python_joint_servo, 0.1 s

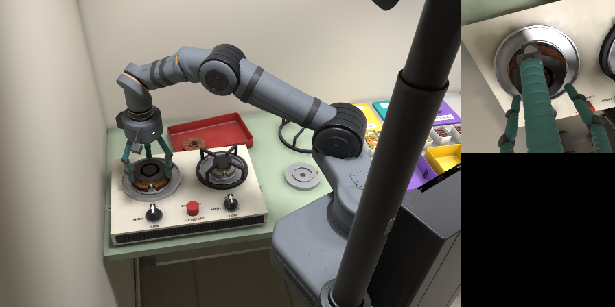R joints 18 -56 62 56 -20 73 11, 595 259 103, 0 0 -100, 13 -99 0, 104. Torso joints 795. Base. Camera -287 565 987, 62 -41 -67, -54 -84 1
arm.servo_j([0.312, -0.983, 1.079, 0.979, -0.353, 1.272, 0.189])
arm.gripper.move(0.104)
torso.move(0.795)
base.move(0.000, 0.000, 0.000)

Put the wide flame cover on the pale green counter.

arm.servo_j([0.309, -0.978, 1.080, 0.977, -0.354, 1.273, 0.186])
arm.gripper.move(0.064)
